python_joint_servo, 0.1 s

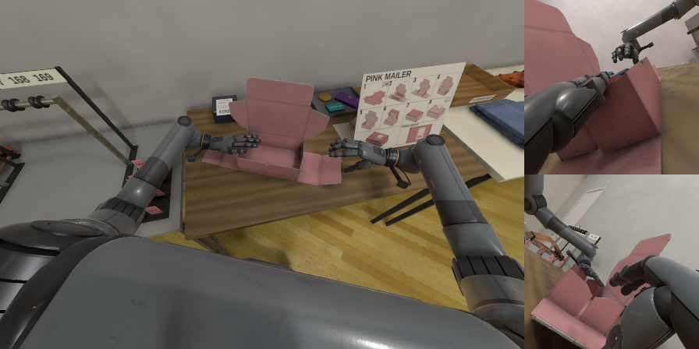R joints 22 43 -13 75 127 -80 -87, 544 -194 854, 6 70 -71, 5 71 70, 96, tips 17 -10 123, 29 106 123, 6 107 125, -18 107 121. L joints 15 36 -8 80 108 -75 -71, 533 189 791, -1 -59 -81, -31 77 -56, 27, tips 54 -104 74, 33 -143 97, 6 -153 101, -22 -146 96. Torso joints 630. Base. Head 12 58. Camera 111 12 1371, 52 11 -85, 20 -98 0
right.servo_j([0.390, 0.753, -0.229, 1.309, 2.220, -1.404, -1.516])
right.gripper.move(0.096)
right.move_thumb(0.017, -0.010, 0.123)
right.move_index(0.029, 0.106, 0.123)
right.move_middle(0.006, 0.107, 0.125)
right.move_ring(-0.018, 0.107, 0.121)
left.servo_j([0.263, 0.621, -0.139, 1.405, 1.881, -1.310, -1.240])
left.gripper.move(0.027)
left.move_thumb(0.054, -0.104, 0.074)
left.move_index(0.033, -0.143, 0.097)
left.move_middle(0.006, -0.153, 0.101)
left.move_ring(-0.022, -0.146, 0.096)
torso.move(0.630)
base.move(0.000, 0.000, 0.000)
head.move(0.202, 1.012)

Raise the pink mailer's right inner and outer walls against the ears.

right.servo_j([0.412, 0.739, -0.246, 1.268, 2.199, -1.414, -1.527])
right.move_thumb(0.017, -0.012, 0.123)
right.move_middle(0.006, 0.108, 0.124)
left.servo_j([0.276, 0.606, -0.161, 1.348, 1.860, -1.311, -1.256])
left.move_thumb(0.052, -0.105, 0.075)
left.move_index(0.033, -0.143, 0.096)
left.move_middle(0.006, -0.152, 0.102)
left.move_ring(-0.020, -0.141, 0.100)
torso.move(0.629)
